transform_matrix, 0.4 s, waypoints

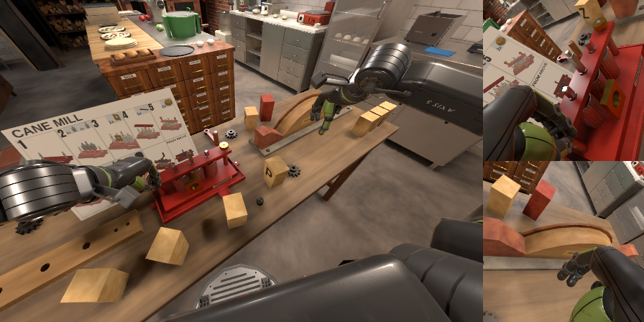R 456 -358 1005, 0 0 -100, 97 -26 0, 56, tips 15 11 124, 24 83 126, 6 82 125, -10 40 66, -21 39 59. L 383 161 937, 11 -4 -99, -91 39 -11, 0, tips 15 -45 122, 24 -53 125, 6 -52 125, -10 -42 60, -21 -40 55. Base. Camera 97 -19 1316, 64 -15 -75, -23 -97 0
right matrix: 0.259 0.966 0.000 0.456 0.966 -0.259 0.002 -0.358 0.002 -0.001 -1.000 1.005; gripper: 0.056; thumb: 0.015 0.011 0.124; index: 0.024 0.083 0.126; middle: 0.006 0.082 0.125; ring: -0.010 0.040 0.066; little: -0.021 0.039 0.059
left matrix: -0.389 -0.915 0.107 0.383 -0.921 0.387 -0.039 0.161 -0.006 -0.114 -0.993 0.937; gripper: 0.000; thumb: 0.015 -0.045 0.122; index: 0.024 -0.053 0.125; middle: 0.006 -0.052 0.125; ring: -0.010 -0.042 0.060; little: -0.021 -0.040 0.055
base: 0.000 0.000 0.000

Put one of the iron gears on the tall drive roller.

right matrix: 0.255 0.967 0.000 0.470 0.967 -0.255 0.003 -0.344 0.002 -0.001 -1.000 1.002; gripper: 0.048; thumb: 0.015 0.016 0.124; index: 0.024 0.078 0.126; middle: 0.006 0.077 0.125; little: -0.022 0.039 0.059
left matrix: -0.389 -0.915 0.106 0.384 -0.921 0.387 -0.039 0.162 -0.005 -0.112 -0.994 0.950; thumb: 0.016 -0.043 0.123; index: 0.024 -0.054 0.125; middle: 0.006 -0.054 0.125; ring: -0.010 -0.041 0.061; little: -0.022 -0.040 0.055
